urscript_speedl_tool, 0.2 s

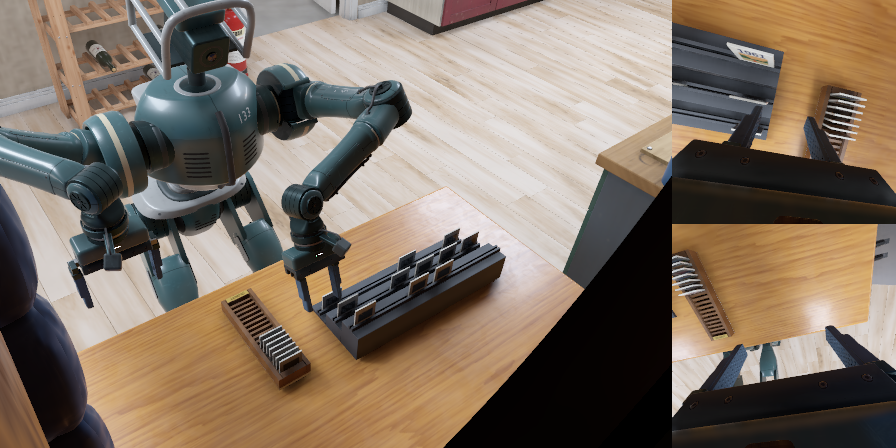R -336 767 703, 0 100 0, -82 0 -58, 110. L 4 900 803, 20 94 -29, -82 0 -58, 59. Base. Camera 1772, 2 66 75, 100 -3 0

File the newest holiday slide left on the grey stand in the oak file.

speedl(in_tool([0.000, 0.000, 0.000, 0.00, 0.00, 0.00]), a=5) # right
rq_move(0) # right
speedl(in_tool([0.037, -0.174, -0.005, 0.00, 0.00, 0.00]), a=5) # left
rq_move(118) # left
set_base([0.000, 0.000, 0.00])
